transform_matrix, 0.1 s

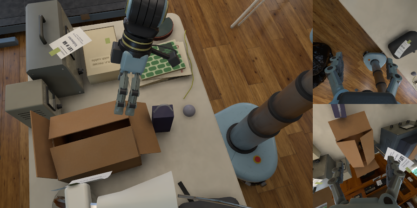R 450 -477 364, 47 -2 -88, 71 60 36, 104. L 615 240 319, 0 0 -100, 0 -100 0, 104. Camera 630 -284 891, -36 -19 -91, -53 85 3
right matrix: -0.526 0.712 0.466 0.450 0.798 0.602 -0.020 -0.477 -0.295 0.361 -0.885 0.364; gripper: 0.104
left matrix: 1.000 0.001 0.000 0.615 0.001 -1.000 0.000 0.240 0.000 0.000 -1.000 0.319; gripper: 0.104

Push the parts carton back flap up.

right matrix: -0.393 0.752 0.529 0.458 0.870 0.491 -0.052 -0.472 -0.298 0.440 -0.847 0.354
left matrix: 1.000 0.001 -0.001 0.614 0.001 -1.000 0.000 0.241 -0.001 0.000 -1.000 0.318
